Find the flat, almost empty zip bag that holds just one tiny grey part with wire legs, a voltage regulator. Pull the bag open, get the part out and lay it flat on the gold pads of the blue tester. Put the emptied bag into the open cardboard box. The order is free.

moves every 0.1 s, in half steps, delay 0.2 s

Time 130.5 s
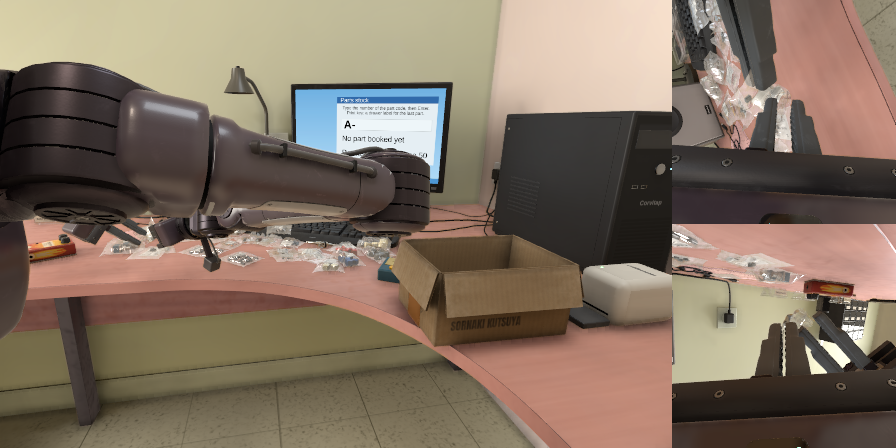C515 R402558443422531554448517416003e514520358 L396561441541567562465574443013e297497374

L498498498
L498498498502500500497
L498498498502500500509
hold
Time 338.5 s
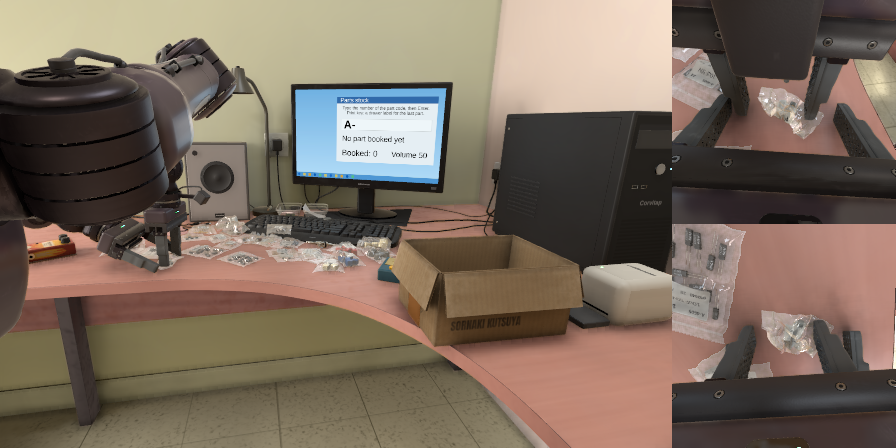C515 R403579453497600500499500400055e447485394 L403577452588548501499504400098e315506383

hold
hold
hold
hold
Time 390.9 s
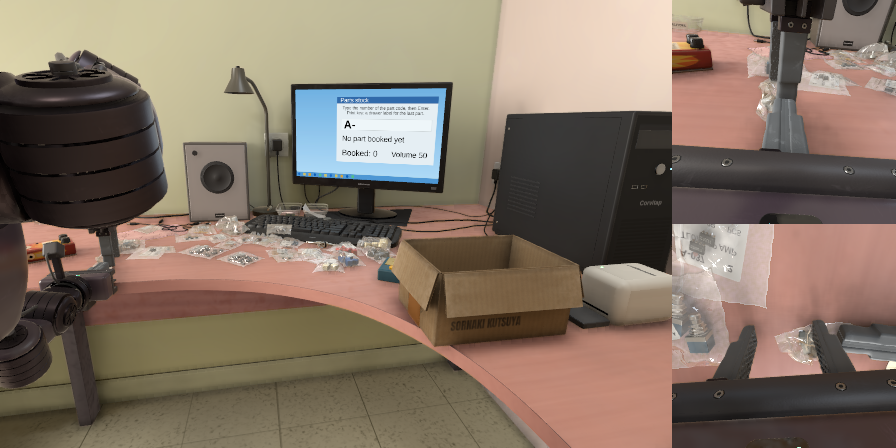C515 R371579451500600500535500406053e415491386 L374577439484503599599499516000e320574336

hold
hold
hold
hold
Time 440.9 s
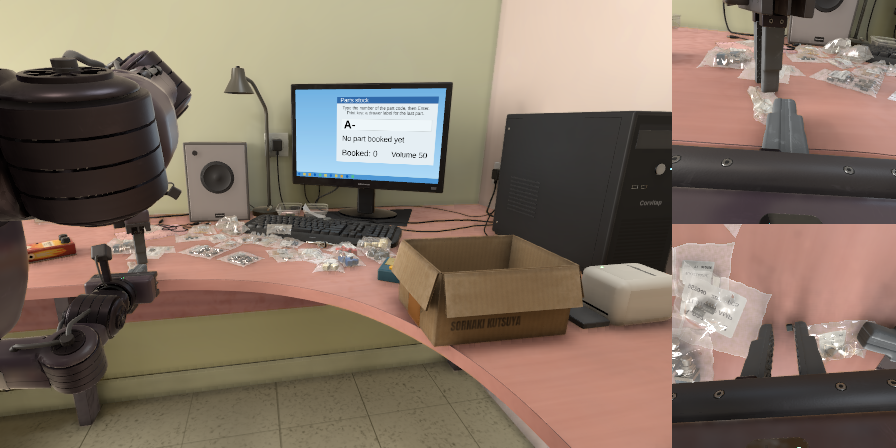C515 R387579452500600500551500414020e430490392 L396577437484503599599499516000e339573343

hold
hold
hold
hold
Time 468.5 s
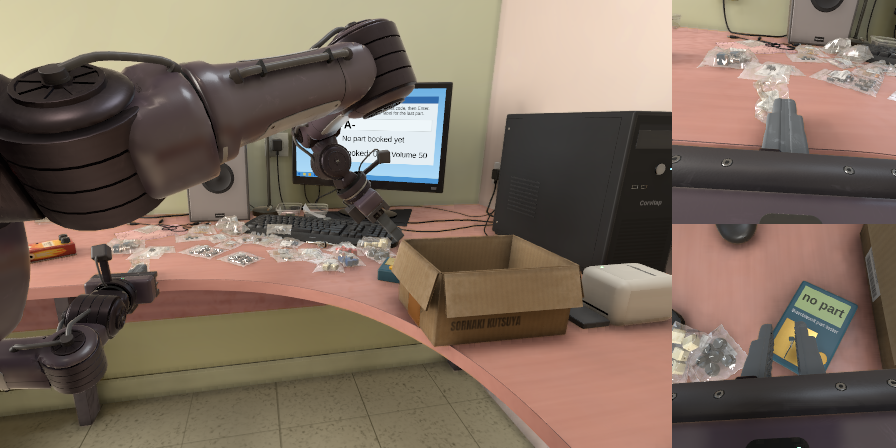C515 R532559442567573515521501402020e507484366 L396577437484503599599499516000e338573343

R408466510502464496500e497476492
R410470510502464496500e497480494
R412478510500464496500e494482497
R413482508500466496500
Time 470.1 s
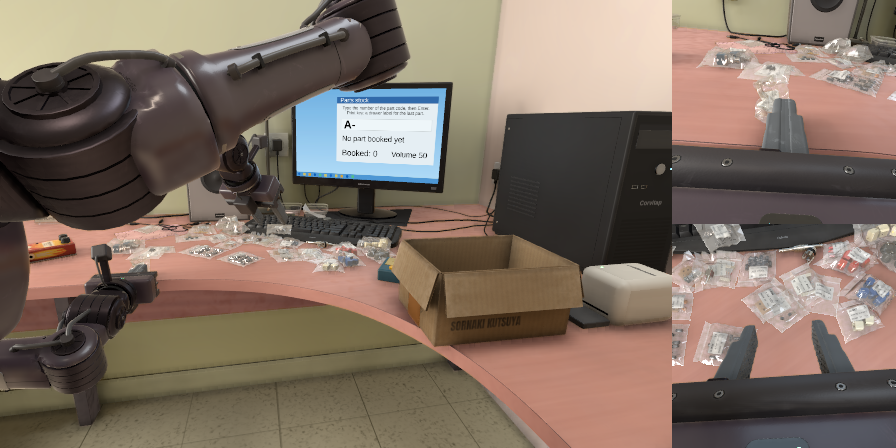C515 R460553448521573565596497472052e505478365 L396577437484503599599499516000e338573343

R419502501496464500500e490502513
R419502501496464502500e490500513
R420504499498464502500e489500513
R420504499498464502500e484500516
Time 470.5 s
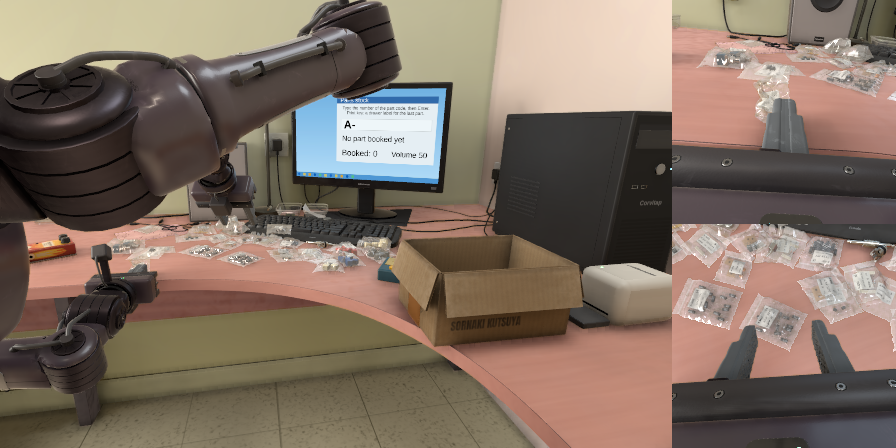C515 R442554448502575566600498499052e503479368 L396577437484503599599499516000e338573343

R418504499498464502500
R418502499498464502500
R420504497496464500500
R420504497496464500500
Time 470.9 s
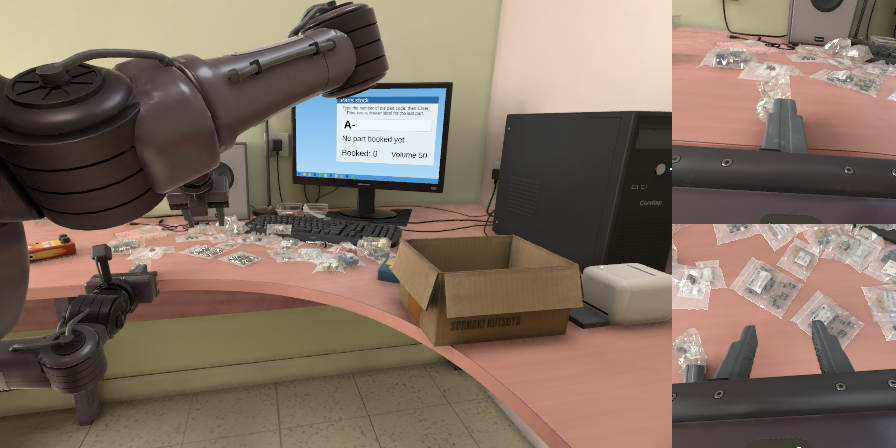C515 R423555448483576563596499527052e499479372 L396577437484503599599499516000e339573343

R420508495498464502500e473500523
R422516495498466502500
R422530495496468500500
R420544493492470495500
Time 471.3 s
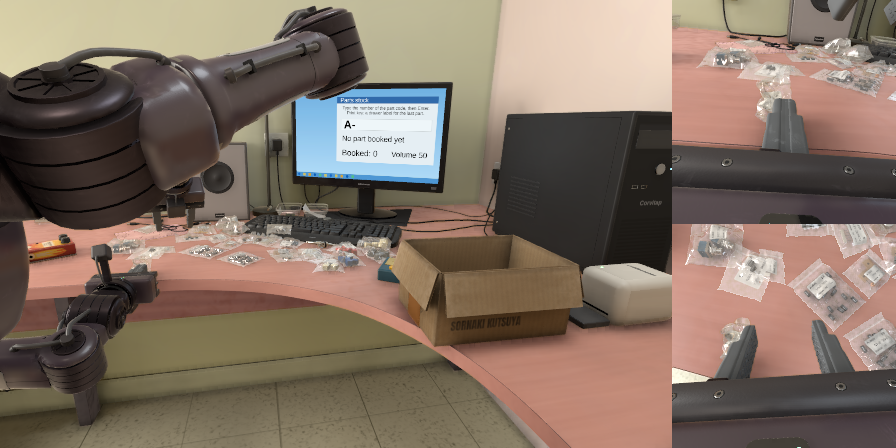C515 R404558447465578553584500555052e492479378 L396577437484503599599499516000e339573343

R422552491492472495500
R428554492494474495500
R458534493496484498500
R486510496
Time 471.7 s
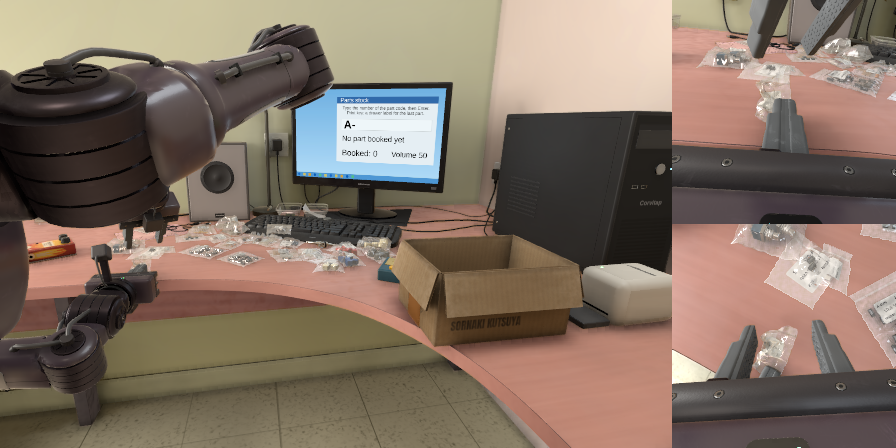C515 R389569446459581542572500570052e480483387 L396577437484503599599499516000e339573343

hold
hold
R498498498
hold
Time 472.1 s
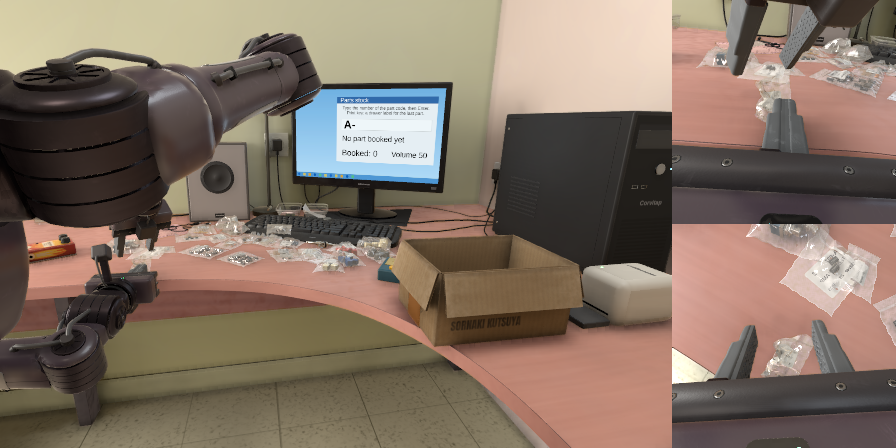C515 R387570446458582540570501571052e479484388 L396577437484503599599499516000e339573343

hold
hold
hold
hold
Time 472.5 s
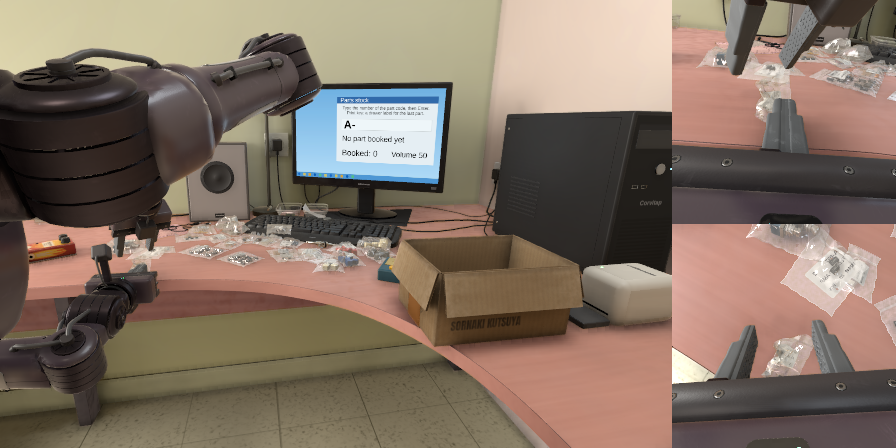C515 R387570445458582540570501571052e479484388 L396577437484503599599499516000e339573343

hold
hold
hold
hold
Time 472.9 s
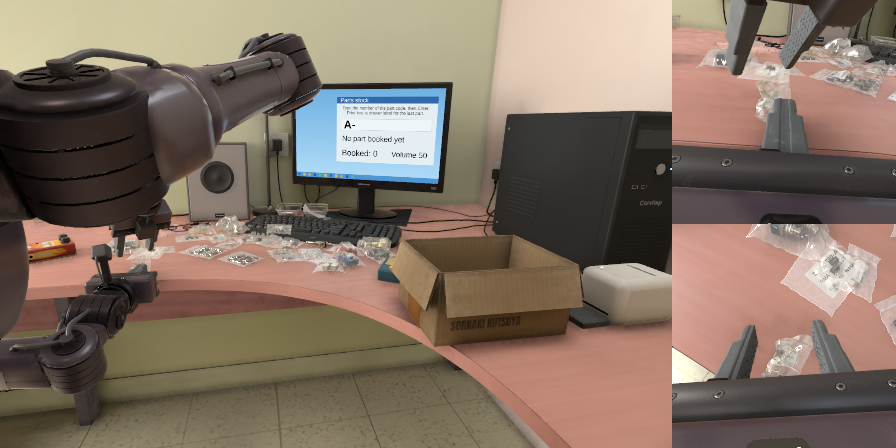C515 R387570445458582540570501571052e479484388 L396577437484503599599499516000e339573343

hold
hold
hold
hold
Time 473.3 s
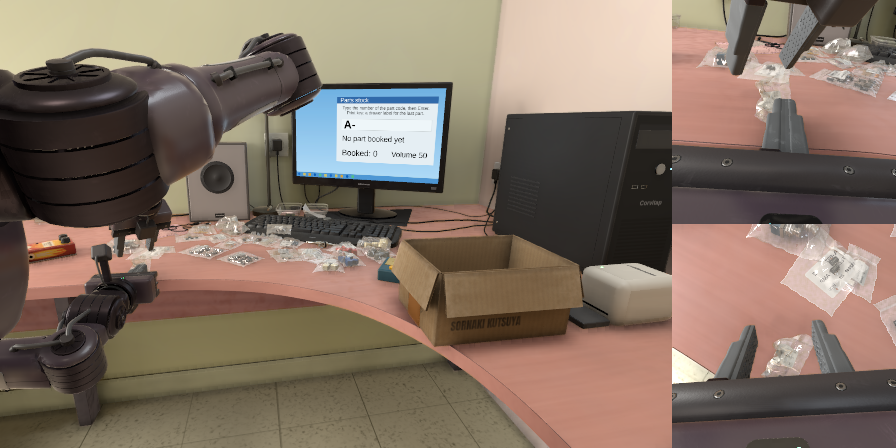C515 R387570445458582540570501571052e479484388 L396577437484503599599499516000e339573343

hold
hold
hold
hold
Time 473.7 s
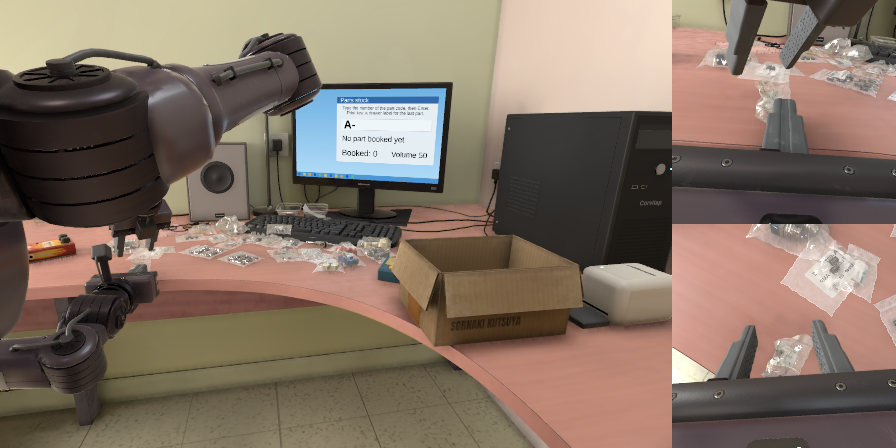C515 R387570445458582540570501571052e479484388 L396577437484503599599499516000e339573343

hold
hold
hold
hold
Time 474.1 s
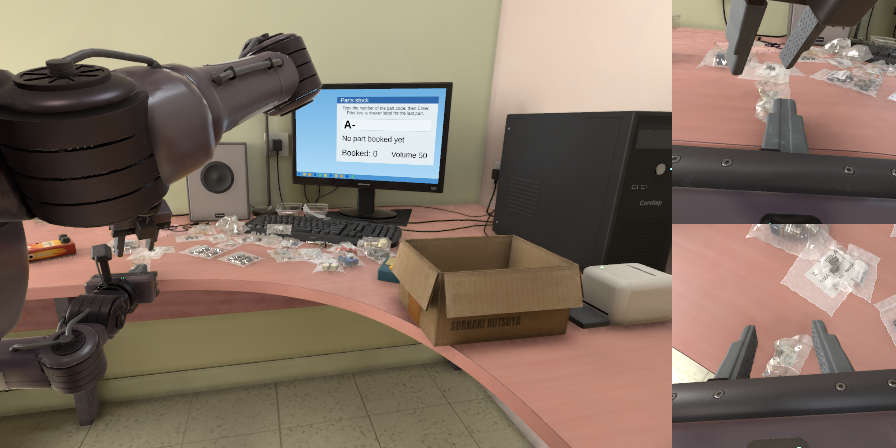C515 R387570445458582540570501571052e479484388 L396577437484503599599499516000e339573343

hold
hold
hold
hold
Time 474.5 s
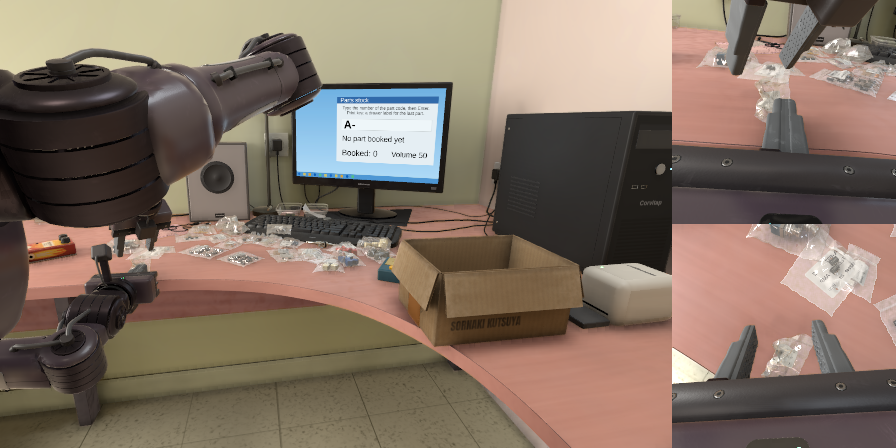C515 R387570445458582540570501571052e479484388 L396577437484503599599499516000e339573343

hold
hold
hold
hold
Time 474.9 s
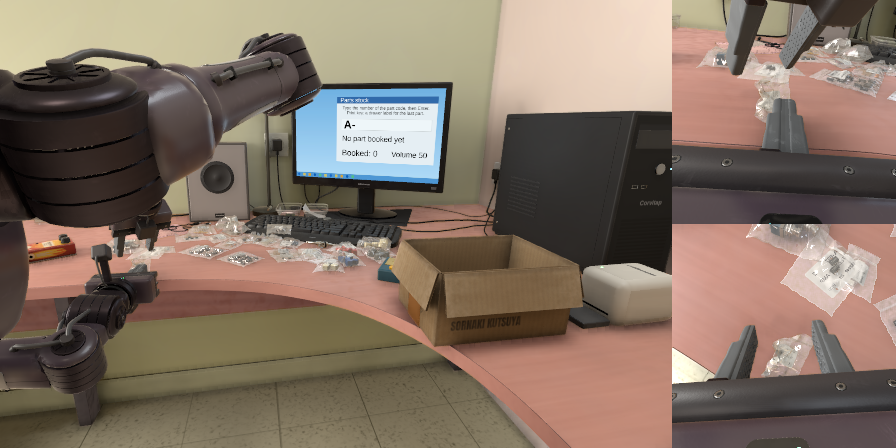C515 R387570445458582540570501571052e479484388 L396577437484503599599499516000e339573343

hold
hold
hold
hold
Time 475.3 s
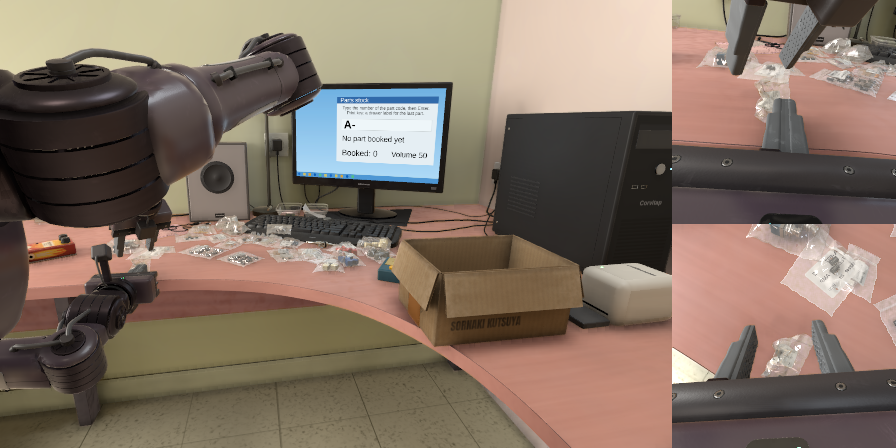C515 R387570445458582540570501571052e479484388 L396577437484503599599499516000e339573343

hold
hold
hold
hold
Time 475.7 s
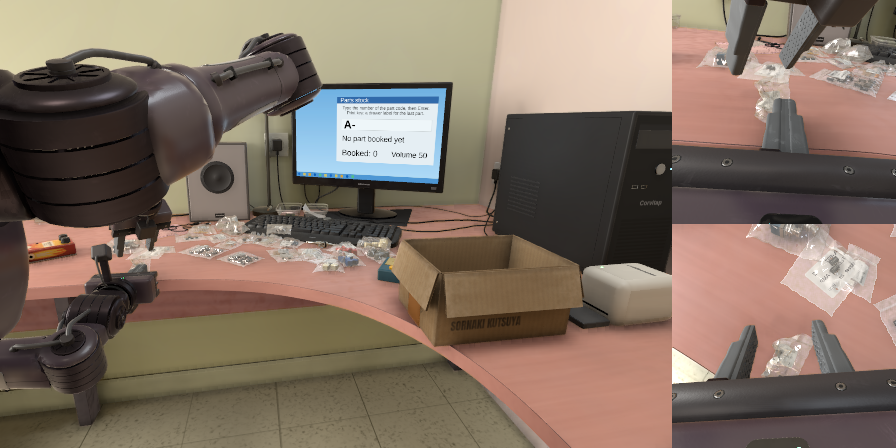C515 R387570445458582540570501571052e479484388 L396577437484503599599499516000e339573343

hold
hold
hold
hold
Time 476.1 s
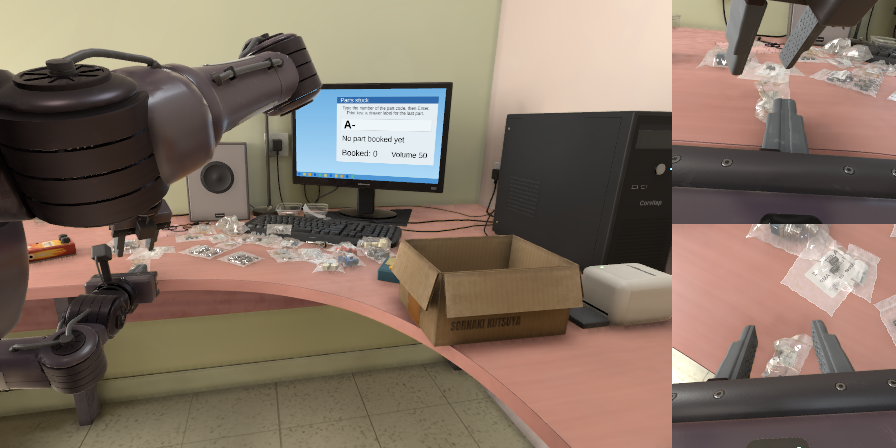C515 R387570445458582540570501571052e479484388 L396577437484503599599499516000e339573343

hold
hold
hold
hold
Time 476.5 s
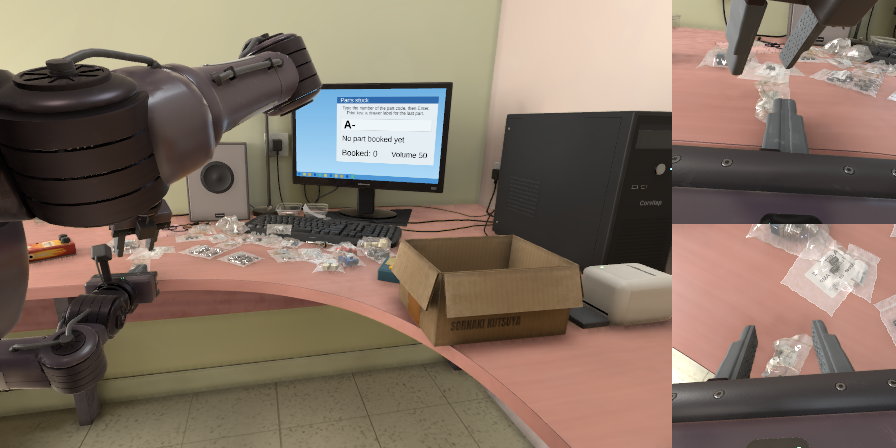C515 R387570445458582540570501571052e479484388 L396577437484503599599499516000e339573343

hold
hold
hold
hold
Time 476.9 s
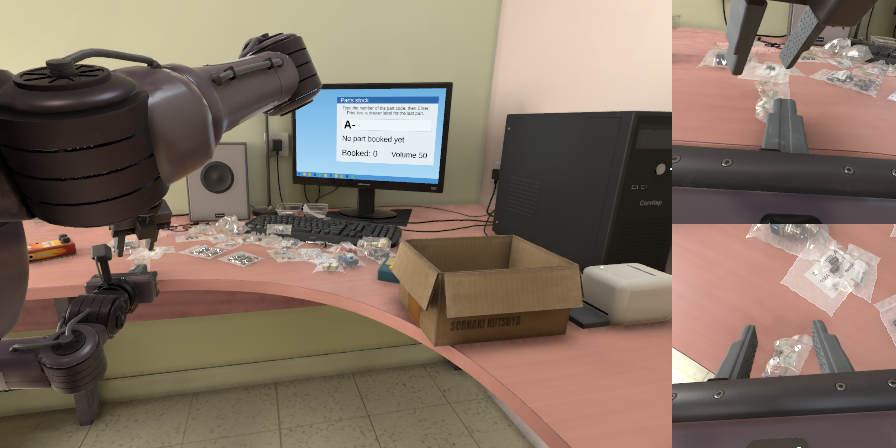C515 R387570445458582540570501571052e479484388 L396577437484503599599499516000e339573343

hold
hold
hold
hold
